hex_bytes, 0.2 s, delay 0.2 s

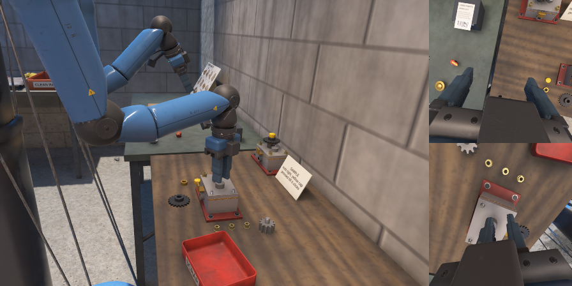R 36 389 753, 0 100 0, -69 0 -72, 24. L -97 199 1137, 38 89 25, 25 16 -95, 94. Base. Camera 517, 2 36 93, 100 -4 0

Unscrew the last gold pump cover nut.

5E780B7B07FD816C0BBE4800800800800800800000800800800
